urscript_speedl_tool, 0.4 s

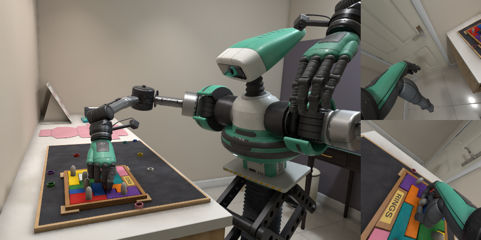R -193 321 721, 0 100 0, 32 0 -95, 8, tips 17 31 107, 18 62 108, 6 44 64, -10 42 58, -22 41 52. L 245 40 491, 0 100 0, 77 0 63, 96, tips 15 12 123, 21 -106 124, 4 -106 125, -13 -107 122, -28 -104 102. Base. Camera 348, 1 16 99, 100 -4 0

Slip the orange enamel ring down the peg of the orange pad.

speedl(in_tool([-0.001, 0.001, -0.001, 0.00, 0.00, 0.00]), a=5) # right
rq_move(228) # right
set_thumb([0.001, -0.011, 0.003]) # right
set_index([-0.003, 0.018, 0.005]) # right
set_middle([0.000, 0.000, 0.000]) # right
set_ring([0.000, 0.000, 0.000]) # right
set_little([0.000, 0.000, 0.000]) # right
speedl(in_tool([0.000, 0.000, 0.000, 0.00, 0.00, 0.00]), a=5) # left
rq_move(0) # left
set_thumb([0.000, 0.000, 0.000]) # left
set_index([0.000, 0.000, 0.000]) # left
set_middle([0.000, 0.000, 0.000]) # left
set_ring([0.000, 0.000, 0.000]) # left
set_little([0.000, 0.000, 0.000]) # left
set_base([0.000, 0.000, 0.000])
